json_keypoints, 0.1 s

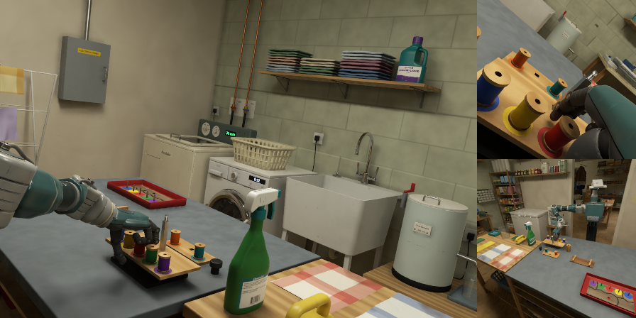R 484 -294 57, 33 -3 -94, 94 -2 33, 60, tips 15 9 124, 24 84 126, 6 84 125, -10 41 63, -22 40 57. Base. Camera -59 -1075 454, 73 67 -15, 68 -72 15
{"arm": {"points": [444.5, -290.5, 170.4, 446.9, -293.4, 44.0, 522.1, -295.4, 70.6], "thumb": [14.7, 9.3, 124.5], "index": [24.0, 83.6, 125.6], "middle": [6.4, 84.5, 125.3], "ring": [-10.4, 41.4, 63.5], "little": [-22.0, 39.8, 57.4]}, "base": [0.0, 0.0, 0.000]}

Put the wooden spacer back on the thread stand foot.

{"arm": {"points": [444.2, -290.1, 185.6, 446.5, -293.1, 59.2, 521.8, -295.0, 85.9], "thumb": [14.7, 9.5, 124.5], "index": [23.9, 83.9, 125.6], "middle": [6.4, 85.0, 125.1], "ring": [-10.4, 41.4, 64.7], "little": [-21.0, 38.8, 59.4]}, "base": [0.0, 0.1, 0.000]}
